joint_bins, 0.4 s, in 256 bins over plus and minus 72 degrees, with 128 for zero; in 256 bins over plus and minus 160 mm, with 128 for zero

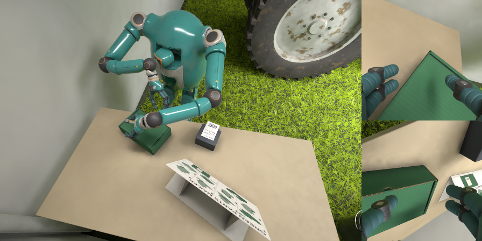R joints 68 31 -64 128 39 -84 13, 371 71 161, 44 44 -78, -8 89 45, 65, tips 0 -42 146, 12 41 147, -12 41 147. L joints 69 36 -53 72 102 -59 64, 561 -14 147, 7 -73 -68, -89 -35 29, 63, tips 0 41 145, 12 -39 147, -12 -40 147. Torso joints 483. Base. Camera 857 442 898, -50 -25 -83, -44 90 0

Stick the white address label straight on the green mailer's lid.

128 128 128 128 128 128 128 133 128 128 128 128 128 128 128 128 128 128 128 128 128 128 128 128 64 128 118 128 128 140 128 128 140 128 128 128 128 128
